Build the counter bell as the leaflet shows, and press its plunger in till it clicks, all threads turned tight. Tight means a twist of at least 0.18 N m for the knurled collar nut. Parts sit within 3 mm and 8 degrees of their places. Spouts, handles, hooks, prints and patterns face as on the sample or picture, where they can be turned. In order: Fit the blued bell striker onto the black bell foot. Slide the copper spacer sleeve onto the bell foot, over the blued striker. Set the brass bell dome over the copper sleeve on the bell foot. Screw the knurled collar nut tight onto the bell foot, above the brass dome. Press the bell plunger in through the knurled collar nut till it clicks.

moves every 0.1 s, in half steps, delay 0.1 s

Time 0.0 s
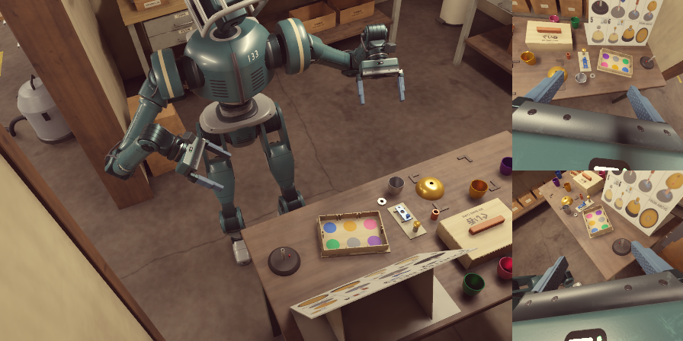C548 R456713441580560490488499401110e366733474 L574715502501560420400497497110e567740592

hold
B505503498
B516509493
B529517488
B538522484
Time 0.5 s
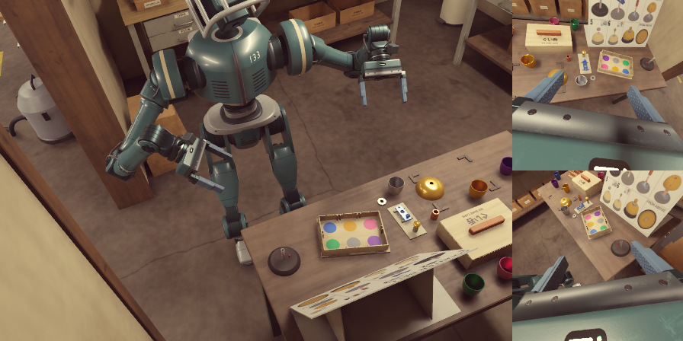C548 R458713438580559489487499401110e367733473 L577714497500560420400498498110e570740589

B537521485
B527515489
B512507495
hold
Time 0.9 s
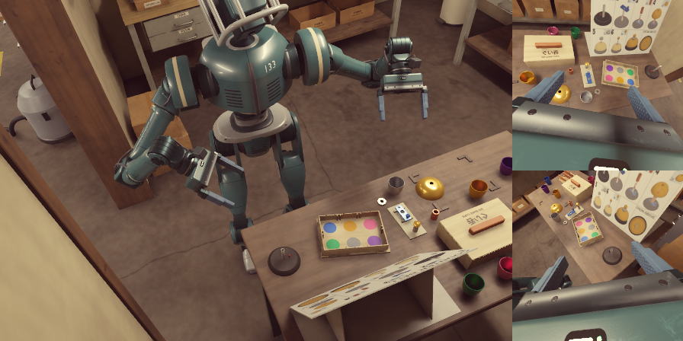C548 R465714425579560486483499401110e375733465 L586715480497561420400497502110e583740572

hold
hold
hold
hold
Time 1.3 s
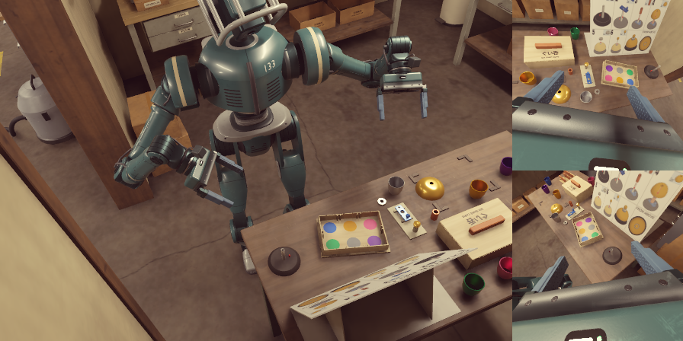C548 R464713426579560486483499401110e375733465 L585715481497560420400497502110e583740572

hold
L501518492504496499487
L503538479510492500460
L503562467516488502500
L504580459518482501460
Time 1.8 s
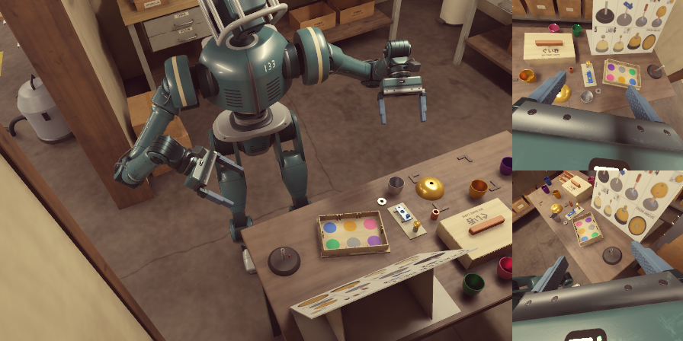C548 R464713426579560486483499401110e376733464 L586719479499563422400497499100e583739572

L505592455522480501460
L505594453522480501463
L505594451523480503500
L503594451523480505500
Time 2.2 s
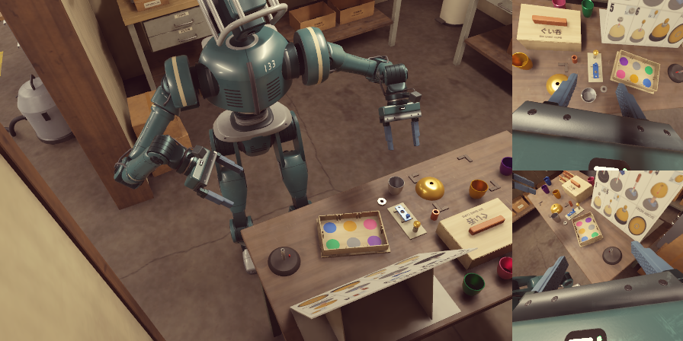C548 R464713426579560486483499401110e376733464 L587737469508574434401498485064e588734570

L505590453523480505500
L507586454521480503500e524494430
L508574448521480505500e505530412
L505562439519480507500e495540402
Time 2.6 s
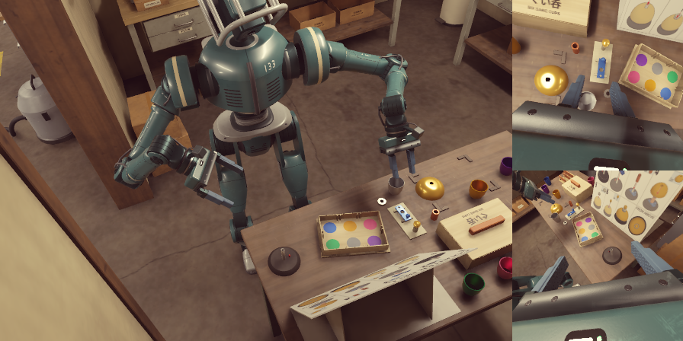C548 R464713426579560486483499401110e376733464 L587756459515585449404499470045e596728558

L503544443517484505500e493528412
L501532453512488502500
L500518472506494501500
L500506488502498502500
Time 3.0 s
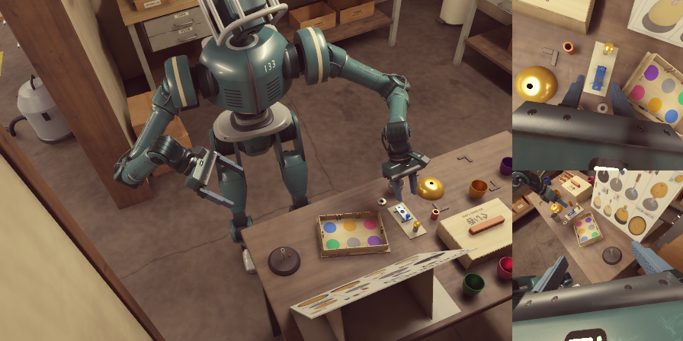C548 R464713426579560486483499401110e376733464 L588766448517591461408500460045e594735540

hold
hold
L500504500500500500491
L497520496500506500500
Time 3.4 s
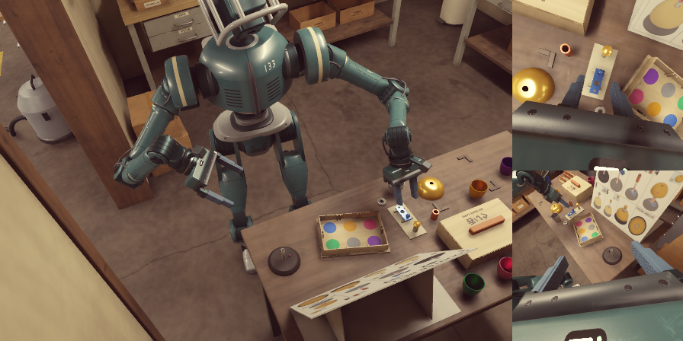C548 R464713426579560486483499401110e376733465 L588767445517591463409500458045e593736537

L495540493500510500492
L497554492500510500500
L497558496500508500500
L498550498
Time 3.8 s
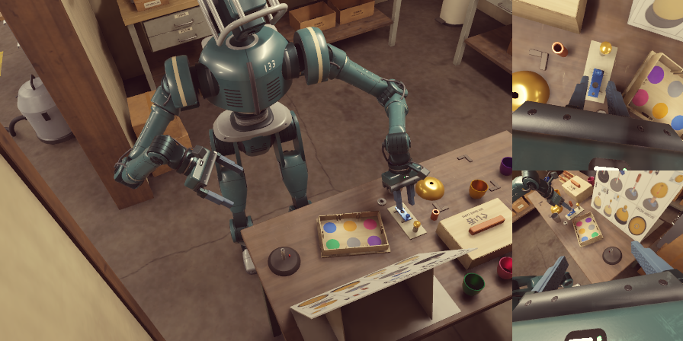C548 R464713426579560486483499401110e376733465 L587774444515591462407500463031e592738538

L500536500
L500520500
L500506500
hold
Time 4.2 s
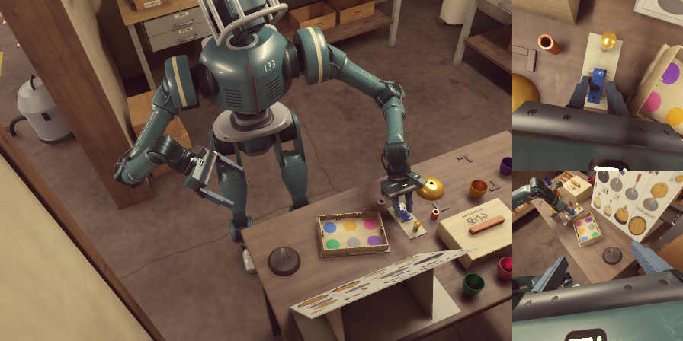C548 R464713426579560486483499401110e376733465 L587783443514591462406500465031e590740539

L500498500500500500495
hold
L500500500
hold
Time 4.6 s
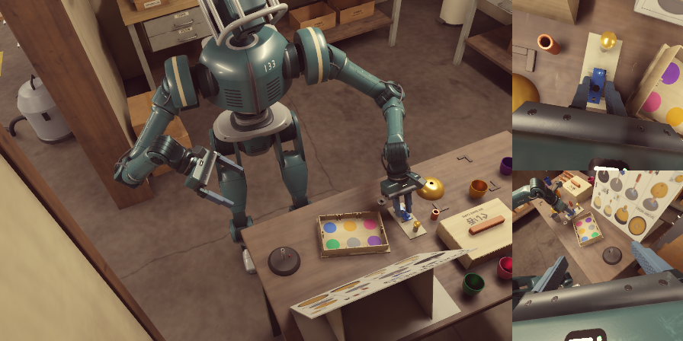C548 R464713426579560486483499401110e376733465 L587783443514591462406500465026e590740539

L500500500500500500485
hold
hold
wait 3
L500478500
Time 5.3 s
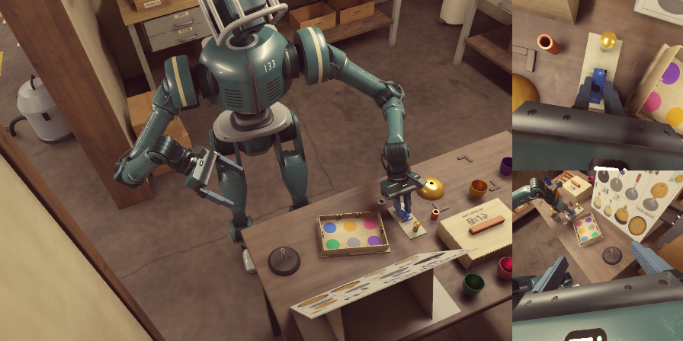C548 R464713426579560486483499401110e376733465 L587783443514591462406500465021e590740539

L498454498500502500500
L485432494500510500500
L466422489500522500500
L436428479500536500500
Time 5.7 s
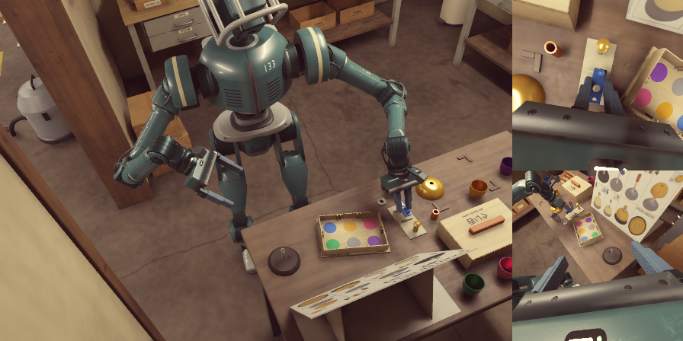C548 R464713426579560486483499401110e376733465 L585774443513591462405500468021e592737538

L413444473500548500500
L396468469500554502500
L390488468500556502500
L388500467500554502500
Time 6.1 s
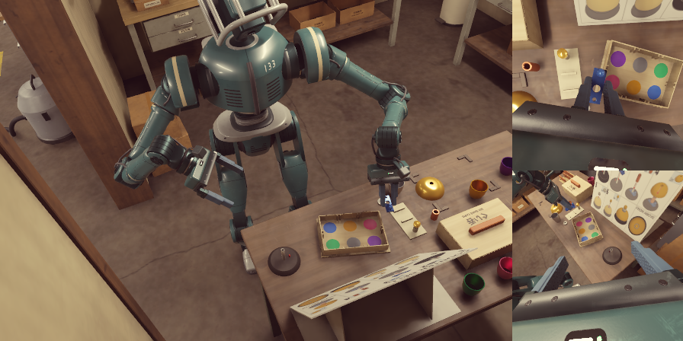C548 R464713426579560486483499401110e376733465 L568762438500591460400500500021e592736529

L388500467498554502500e464522439
L388500469498554502500e460520437
L386500471500554502500e457514434
L388500471500554500500
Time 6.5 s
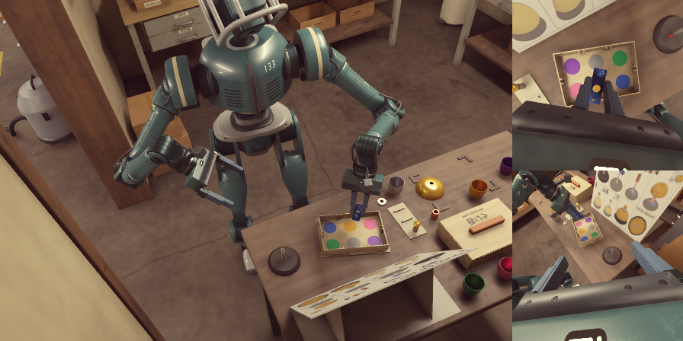C548 R464713426579560486483499401110e376733464 L544762432483591463408500540021e584740516

L388502471500554500500
L390502470498552502500
L390502470498552502500
L395508474500552502500
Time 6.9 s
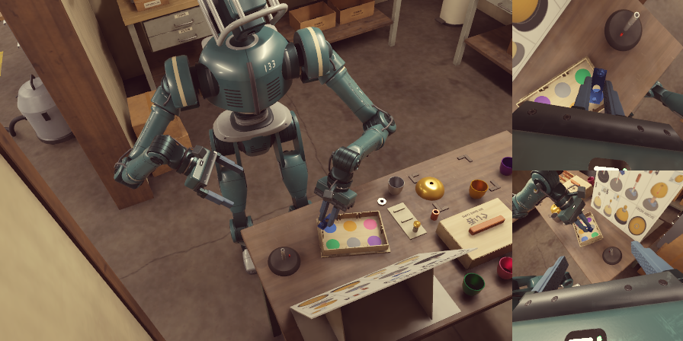C548 R464713426579560486483499401110e376733464 L520762426470591472432500573021e574741501

L405516476500548500500
L429518483498536500500e450500463
L454512489498524502500
L479506495500512502500
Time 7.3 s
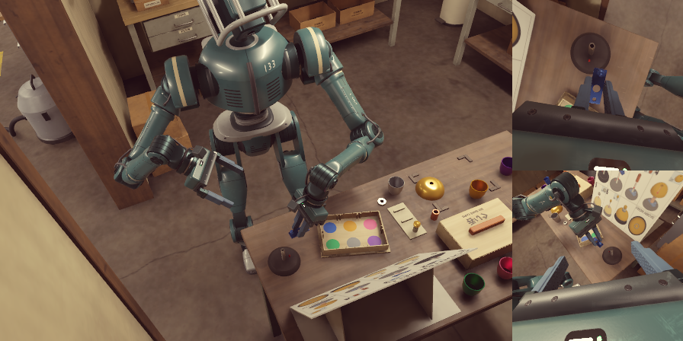C548 R464713426579560486483499401110e376733464 L500765421463591484460500592021e562739489

hold
L500500500
hold
L498500498
L490500487
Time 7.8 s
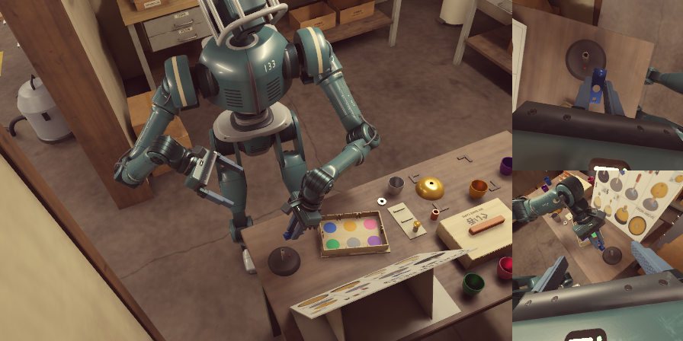C548 R464713426579560486483499401110e376733465 L497766421461591486465500594021e559739488

L480500473500498500500
L470502462
L465504457500498498500
L468504460498496498500
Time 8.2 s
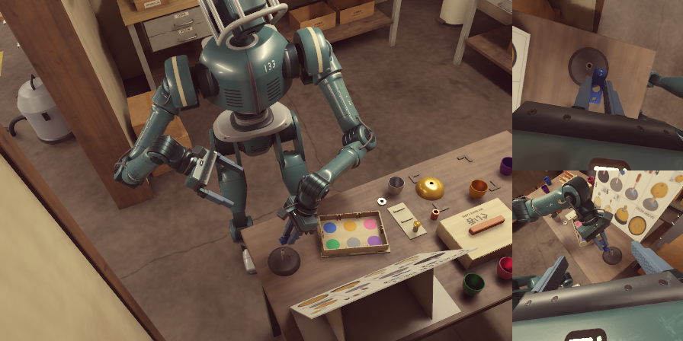C548 R464713426579560486483499401110e376733465 L493766416461591486465499594021e555738484

L473504468
L485508482
L495510495
L502512500
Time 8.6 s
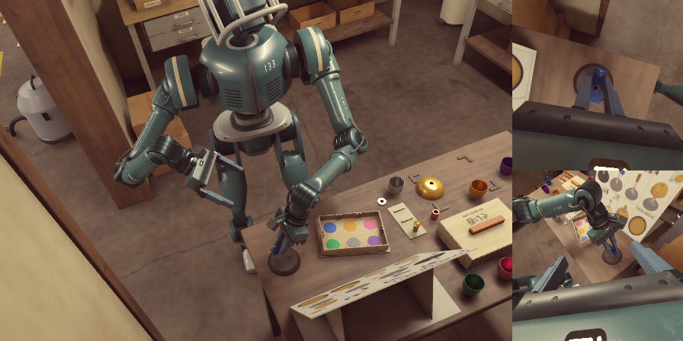C548 R464713426579560486483499401110e376733465 L487767409462591485463500593021e548735480

L502512502
L500508500
hold
hold
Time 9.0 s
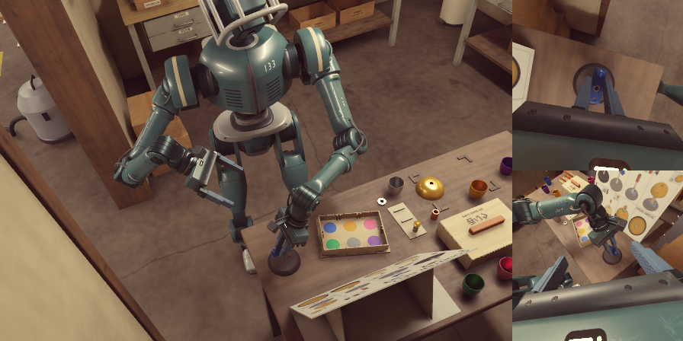C548 R464713426579560486483499401110e376733465 L487769409462591485463500593021e548736480

hold
L500514502
L500532502
L500544502
L500542500
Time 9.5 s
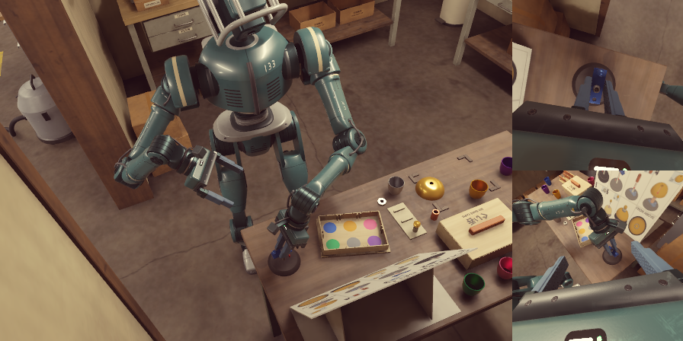C548 R464713426579560486483499401110e376733465 L487773409462591485463501593021e548737481

L500534500
L500524500
L500516500
L500512500
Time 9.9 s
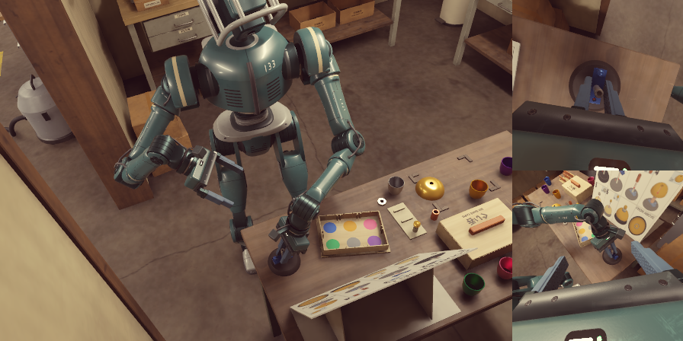C548 R464713426579560486483499401110e376733465 L487780409462591485463500593021e547739482

L500508500
hold
hold
R488498498501506506500 L500504500502500500510
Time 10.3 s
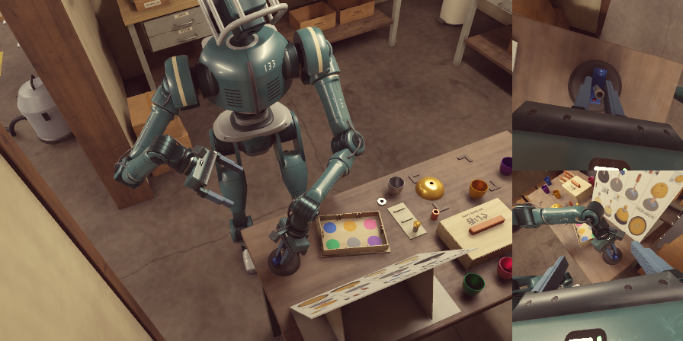C548 R464713426579560486483499401110e376733465 L487781409462591484463501593021e547740483

R473496496504512514500 L500502500
R453492495508522523500 L502484500e498500498
R432492494511532531500 L502458498
R408498496513546534500 L504430499500498500500
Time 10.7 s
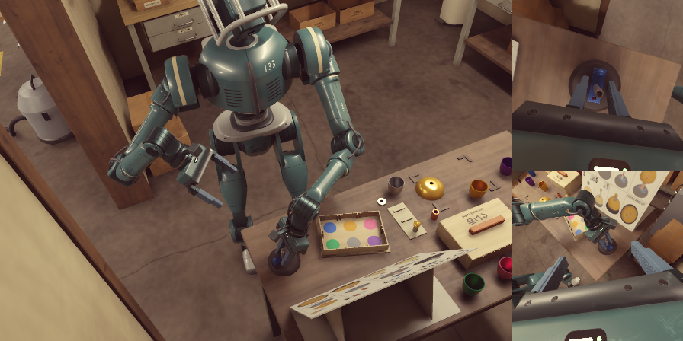C548 R457712426569570479471500404110e373728464 L487779409462591485463500593031e546740482

R393514500515556532500 L514416502500492500511
R389536501514566522500 L547430513500478502500
R392552498510570513500 L580452522498464502503
R396558498505572505500e428486586 L601476527498456502500e571520552
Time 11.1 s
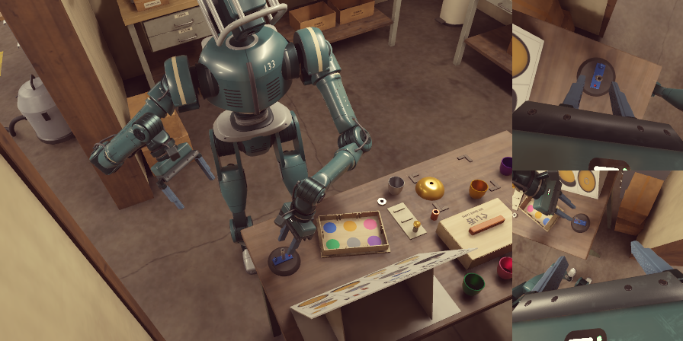C548 R434717426541584463433500426110e361719469 L494764411464591480453500588043e552736482

R400560495502570502500e433474591 L605490526500454502500e565522557
R413552497500558502500e436442585 L591498525500460500500e555516552
R429538499498546500500e443400578 L574500521500468500500e543510544
R441532499498538500500e456354571 L568500518500472500500
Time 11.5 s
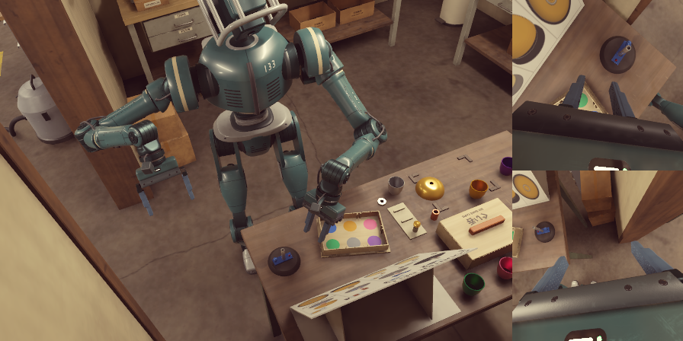C548 R415729425519585450407500464110e347712488 L514761416470590469428500569043e566740493

R435534500498538500500e478320566 L576500519498468500500
R418538505496542499500e500338565 L588500523498462500500
R412532507494540499500 L602502529498456500500
R426524507494530499500 L608498530498454500500
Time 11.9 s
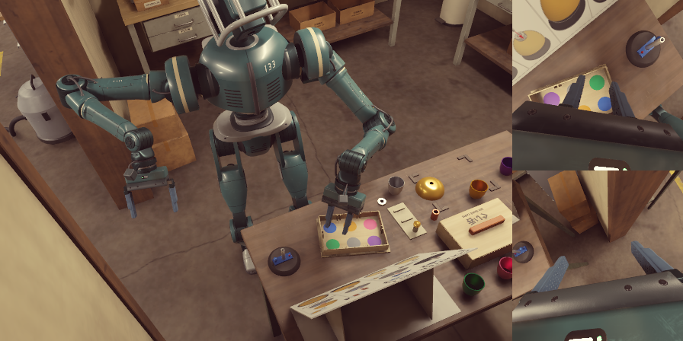C548 R399737426503583445400500494110e341679503 L532761420479590461412500548043e575741502

R450518506496518501500 L610500530498454500500
R478508503 L612500529498452500500
L612500531498452498500
L612498533498452498500e527490557
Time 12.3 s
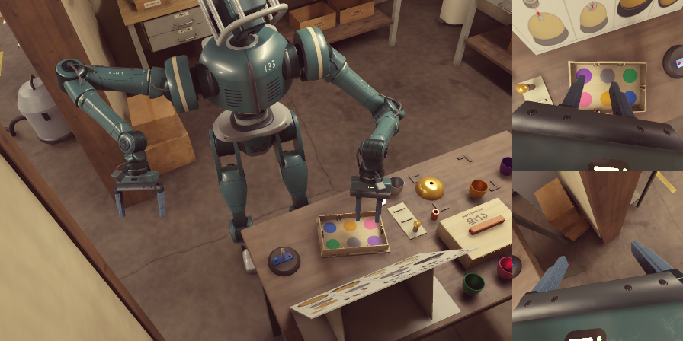C548 R391740427497582443400500505110e343670509 L556761426493589454401500514043e585740516

L612500533498452498500e522490553
L612500533498452498500e522486549
L612500533498452498500e521484545
L615504535498452498500e519484542
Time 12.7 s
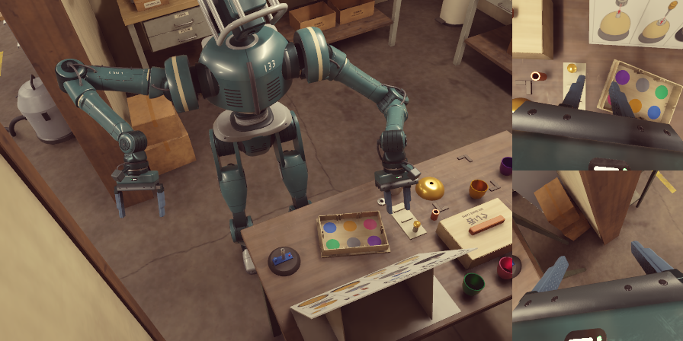C548 R391740427497582443400500505110e343670509 L577761432508588453401500483043e591737528

L608514534498452498500e514488536
L602530533498454498500e505496530
L585540529500460498500
L562536521500468498500
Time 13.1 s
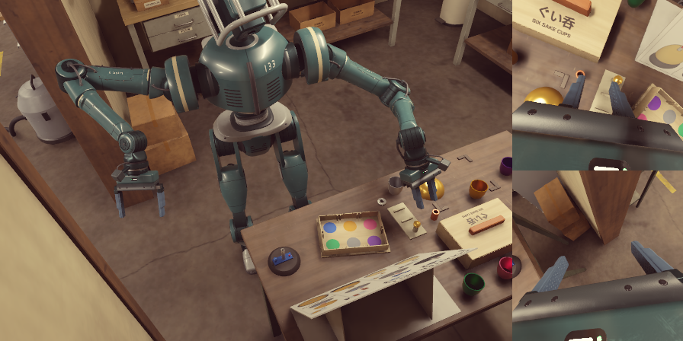C548 R391740427497582443400500505110e343670509 L603766440526587458415500447043e594735536

L536524513500480498500
L515512506500492498500
hold
hold
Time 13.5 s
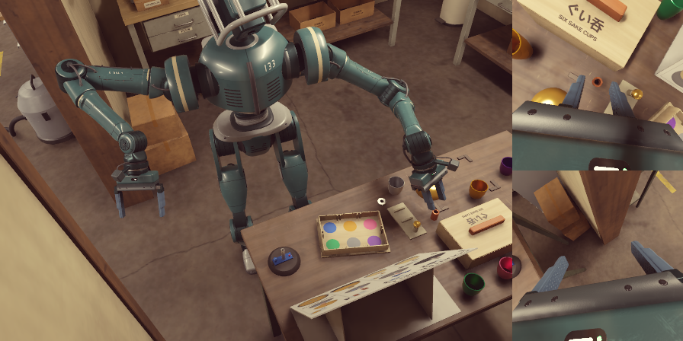C548 R391740427497582443400500505110e343670509 L610770442531587462423500437043e593736538

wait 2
L501510494500500500494
L504524489500500500491
L505534491
L503538493
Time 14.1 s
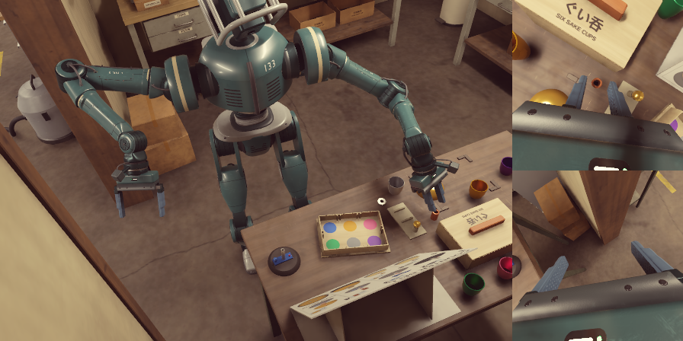C548 R391740427497582443400500505110e343670509 L611773441532587462423500437034e592737537

L502532498
L500522498
L498512500
hold
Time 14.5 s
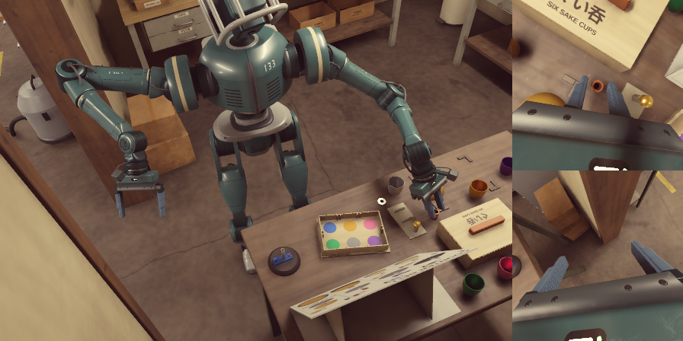C548 R391740427497582443400500505110e343670509 L611779440532587462423500437034e591739536

hold
L500498500500500500491
hold
hold
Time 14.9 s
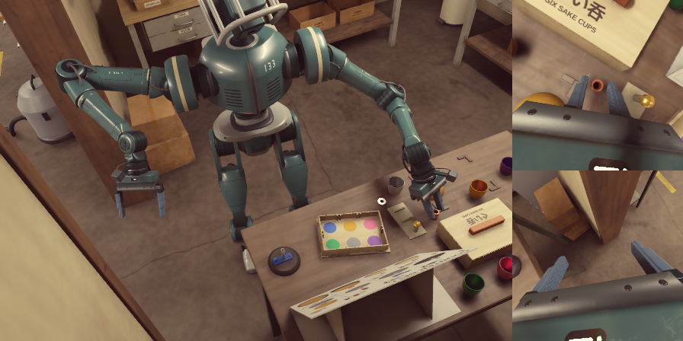C548 R391740427497582443400500505110e343670509 L611780440532587462423500437031e591739536

hold
L500500500500500500485
hold
hold
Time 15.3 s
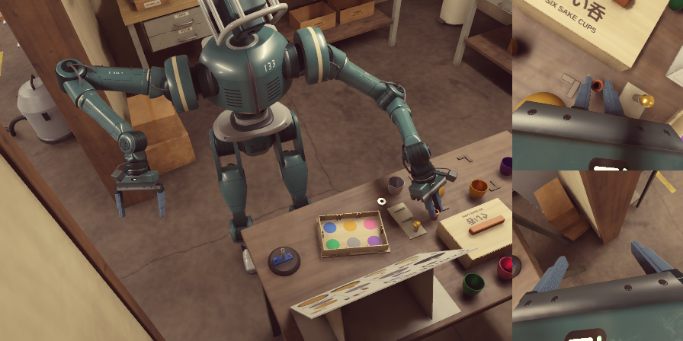C548 R391740427497582443400500505110e343670509 L611780440532587462423500437021e591739536

hold
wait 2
L500480500
L500456498
L495430497498502500500
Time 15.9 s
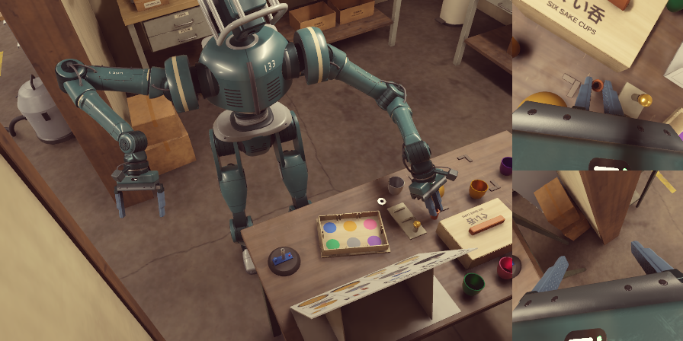C548 R391740427497582443400500505110e343670509 L611777440532587462423500437020e591738536

L487418494500504500500
L462418490500512500500
L432428482500518500500
L412452477500522500500
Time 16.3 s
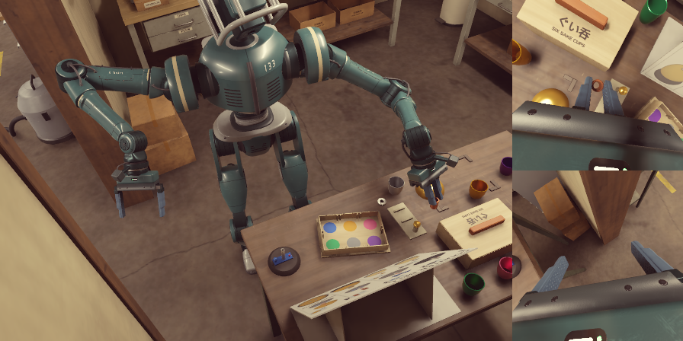C548 R391740427497582443400500505110e343670509 L605760438529587459419500442020e594734534

L399472475500524500500
L393490474500526502500
L391498474500526502500e474526460
L389500473500526502500
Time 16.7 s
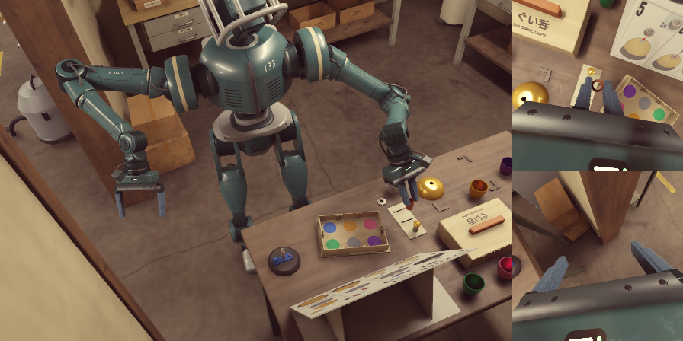C548 R391740427497582443400500505110e343670509 L583755434522587455410500457020e592735527

L391500474500524500500
L393500474500524500500
L391502474500524502500
L391500474500524502500
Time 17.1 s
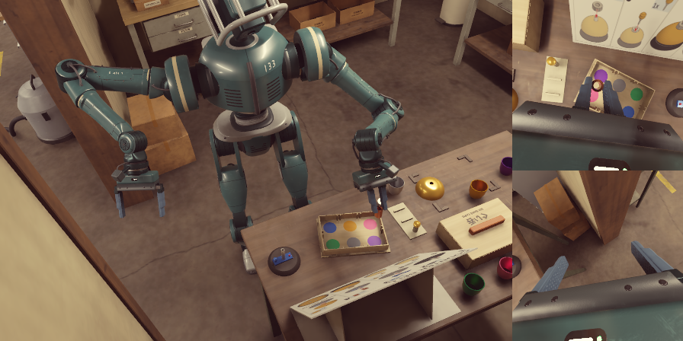C548 R391740427497582443400500505110e343670509 L562755429514587452404501472020e585740517

L389500475498526500500e472500448
L391500474498526500500e472496448
L391500476500524502500
L391500476500524502500
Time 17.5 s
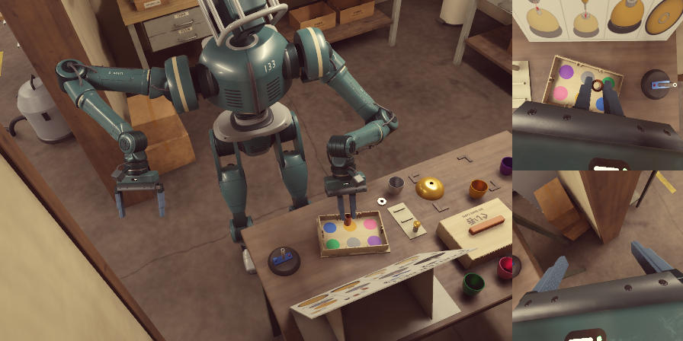C548 R391740427497582443400500505110e343670509 L539755424505586450400501490020e578741506

L391500474500524502500e461488445
L391500474500524502500e459482446
L391502476500526500500
L391510478500526500500
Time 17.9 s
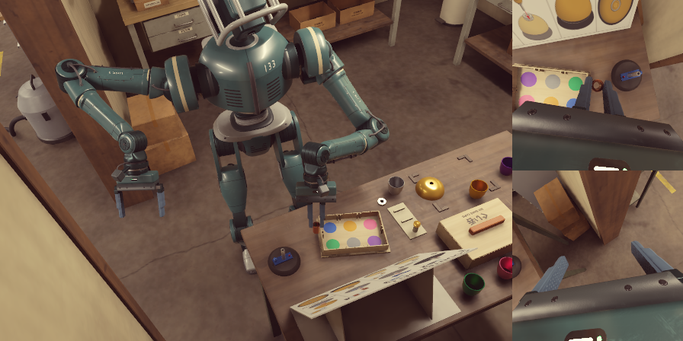C548 R391740427497582443400500505110e343670509 L512755419495587451401500511020e568740494

L400514479498522500500
L420516482498518502500
L446514488500514502500
L473508494
